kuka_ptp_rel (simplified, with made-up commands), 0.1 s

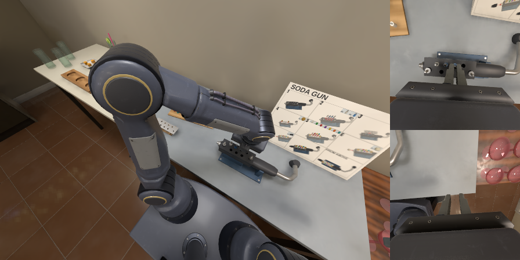R joints -11 -15 -33 108 -27 78 -17, 266 -420 182, 0 0 -100, -1 -100 0, 20. L joints -54 21 -11 114 -29 50 60, 370 7 129, 29 0 -96, 0 -100 0, 6. Torso joints 496. Base. Head 33 54. Camera 32 38 620, 49 31 -81, 54 -84 0

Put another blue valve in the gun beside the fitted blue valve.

L: PTP_REL {A1 0.09, A2 0.37, A3 -0.10, A4 0.31, A5 -0.19, A6 -0.68, A7 0.24}
L: GRIP(0.0)
